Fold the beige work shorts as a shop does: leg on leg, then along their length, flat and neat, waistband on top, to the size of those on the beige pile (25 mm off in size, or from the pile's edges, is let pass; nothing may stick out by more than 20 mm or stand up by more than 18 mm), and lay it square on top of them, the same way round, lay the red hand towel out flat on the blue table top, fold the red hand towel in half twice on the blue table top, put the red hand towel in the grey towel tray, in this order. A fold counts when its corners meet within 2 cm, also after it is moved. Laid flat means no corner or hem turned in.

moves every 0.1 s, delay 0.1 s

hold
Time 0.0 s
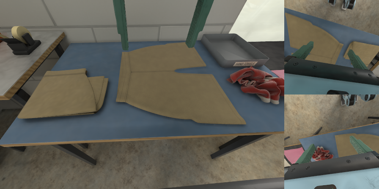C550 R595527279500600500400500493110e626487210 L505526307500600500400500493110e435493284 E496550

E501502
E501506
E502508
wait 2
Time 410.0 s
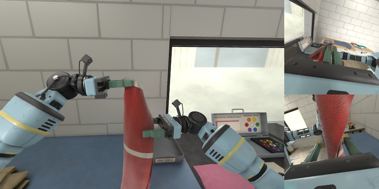C514 R497550348401500483483500599072e591577296 L490511349600496507507500400005e405559291 E496514

R500497501
R500496501501501500490
R499496500501502500500
R499495500500502500489
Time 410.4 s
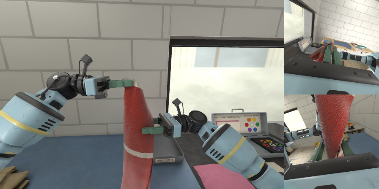C514 R497549348401500485485500599051e591576296 L490511349600496507507500400005e405559291 E496514

R500496501500502500500
R500496501500502501490
R499496501500502500490
R499496501500501500495
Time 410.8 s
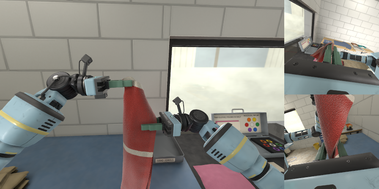C514 R497548349401500488488500599030e592576296 L490511349600496507507500400005e405559291 E496514

R500496500500501500500
R500498500
R500499500500501500500
hold
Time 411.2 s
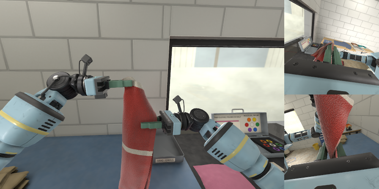C514 R497546349401500489489500599025e592575296 L490511349600496507507500400005e405559291 E496514

hold
hold
hold
hold
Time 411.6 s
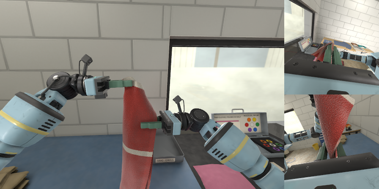C514 R497546349401500490490500599025e593575296 L490511349600496507507500400005e405559291 E496514

hold
hold
hold
hold
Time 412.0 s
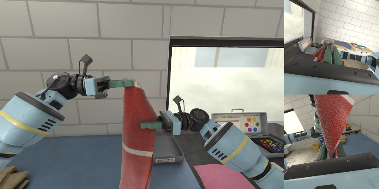C514 R497546349401500490490500599025e593575296 L490511349600496507507500400005e405559291 E496514

hold
hold
hold
hold
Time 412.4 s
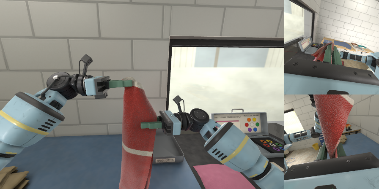C514 R497546349401500490490500599025e593575296 L490511349600496507507500400005e405559291 E496514

hold
hold
hold
hold
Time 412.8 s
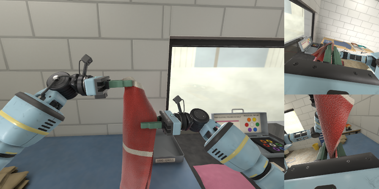C514 R497546349401500490490500599025e593575296 L490511349600496507507500400005e405559291 E496514

hold
hold
hold
hold
hold
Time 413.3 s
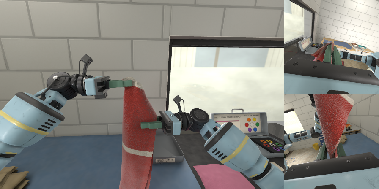C514 R497546349401500490490500599025e593575296 L490511349600496507507500400005e405559291 E496514

hold
hold
hold
hold
R500497500
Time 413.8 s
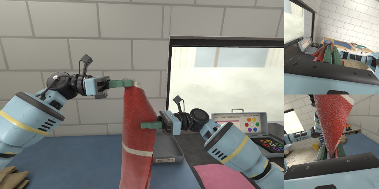C514 R497546349401500490490500599025e593575296 L490511349600496507507500400005e405559291 E496514

R500494500
R501492500
R501492500
R501490501
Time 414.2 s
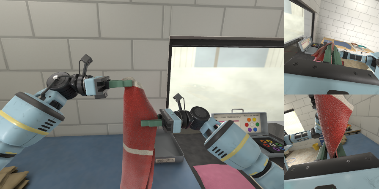C514 R497544349401500490490500599025e593574296 L490511349600496507507500400005e405559291 E496514

R501489501
R501488500
R500489500
R500488500
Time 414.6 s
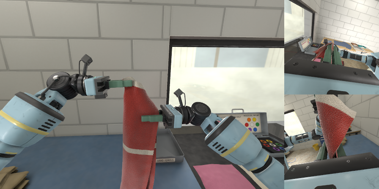C514 R497539349401500490490500599025e592572297 L490511349600496507507500400005e405559291 E496514

R501488500
R501488500
R501489500
R501490500
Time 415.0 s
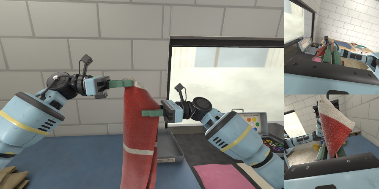C514 R498534349401500489489500599025e592569298 L490511349600496507507500400005e405559291 E496514

R501491500
R500492500
R500493500
hold
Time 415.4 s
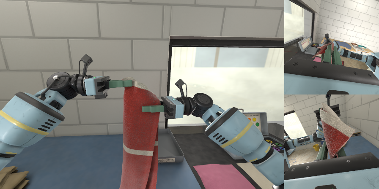C514 R498530349401500489489500599025e592567299 L490511349600496507507500400005e405559291 E496514

hold
R500500500
hold
hold
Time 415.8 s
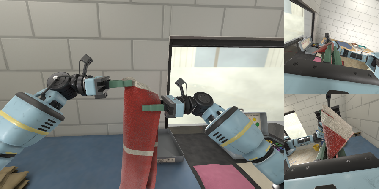C514 R498530349401500490490500599025e591566299 L490511349600496507507500400005e405559291 E496514

hold
hold
hold
hold
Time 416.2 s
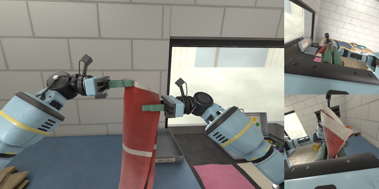C514 R498530349401500490490500599025e591566299 L490511349600496507507500400005e405559291 E496514

hold
hold
hold
hold
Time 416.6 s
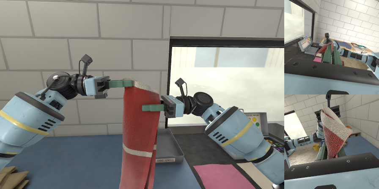C514 R498530349401500489489500599025e591566299 L490511349600496507507500400005e405559291 E496514

hold
hold
hold
hold
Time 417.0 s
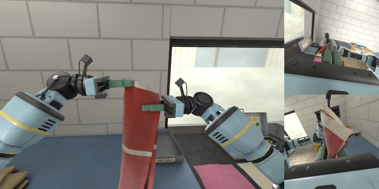C514 R498530349401500489489500599025e591566299 L490511349600496507507500400005e405559291 E496514

hold
hold
hold
hold
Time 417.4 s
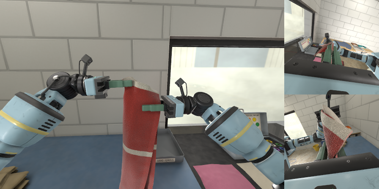C514 R498530349401500489489500599025e591566299 L490511349600496507507500400005e405559291 E496514

hold
hold
hold
hold
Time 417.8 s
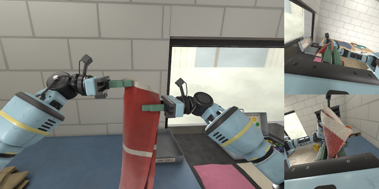C514 R498530349401500490490500599025e591566299 L490511349600496507507500400005e405559291 E496514

hold
hold
hold
hold
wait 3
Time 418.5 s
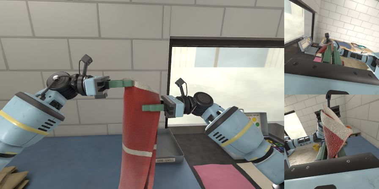C514 R498530349401500490490500599025e591566299 L490511349600496507507500400005e405559291 E496514

hold
hold
hold
R500498500
R501496500
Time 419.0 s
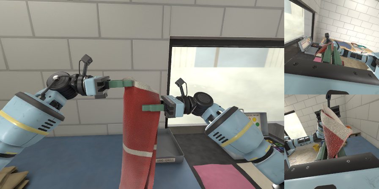C514 R498530349401500490490500599025e591566299 L490511349600496507507500400005e405559291 E496514

R501495500
R501494500499500500497
R500493500499500500496
R500492500500500500508
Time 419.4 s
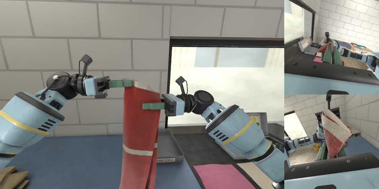C514 R498528349401500490490500599025e591565299 L490511349600496507507500400005e405559291 E496514

R501492500
R501492500
R501492500
R501493500500500500497e502493500
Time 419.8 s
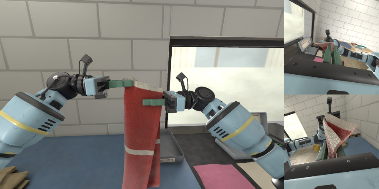C514 R499525349401500489489500599023e591563299 L490511349600496507507500400005e405559291 E496514

R501493500
R501493500
R500495499
R500496499
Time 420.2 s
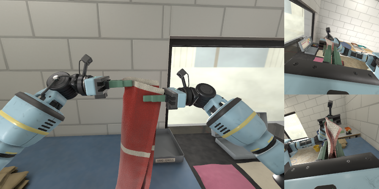C514 R499521349401500489489500599020e591561300 L490511349600496507507500400005e405559291 E496514

hold
R500499500500501500503
hold
hold
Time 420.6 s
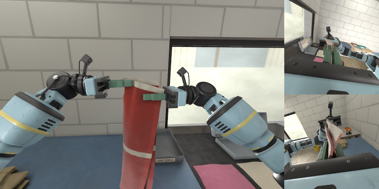C514 R499520349400500490490500600023e591560300 L490511349600496507507500400005e405559291 E496514

R500500500500499500497
hold
R500500500500500500500
hold
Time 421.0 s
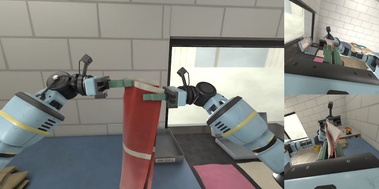C514 R499520349401500489489500599020e591560300 L490511349600496507507500400005e405559291 E496514

hold
hold
R500500500500500500503
hold
